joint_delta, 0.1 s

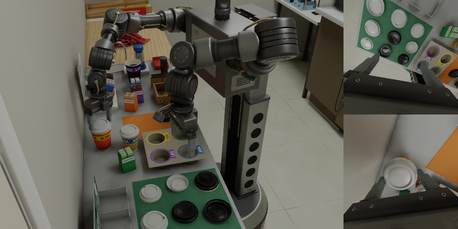R joints 101 -2 -112 69 -67 13 45, 613 -16 131, 11 6 -99, -88 -45 -13, 86. L joints -30 131 33 117 -68 29 145, 435 415 282, 0 0 -100, 0 -100 0, 110. Torso joints 718. Base. Camera 782 1157 955, -32 -76 -57, -91 41 -3

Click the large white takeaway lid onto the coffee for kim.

R492500498501506490501497 B500500500
